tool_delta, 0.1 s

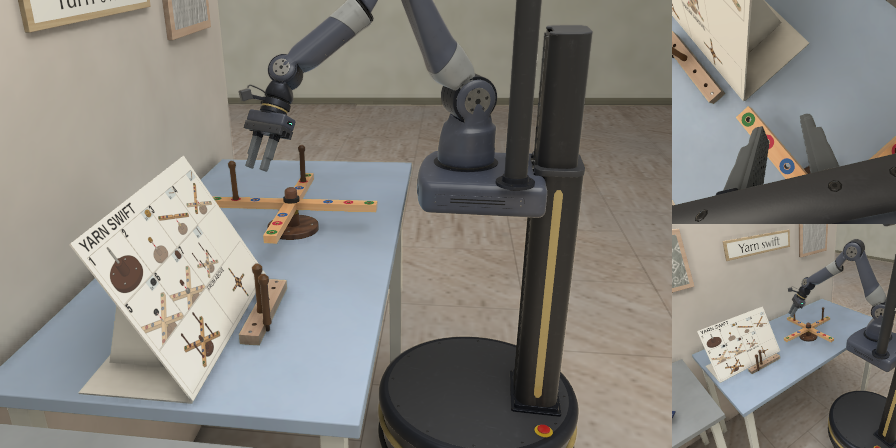R -197 455 1432, -32 85 -43, -81 0 59, 34. Base. Camera 670, -1 39 92, 100 4 0

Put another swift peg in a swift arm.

R530461523506501491500 B500500500
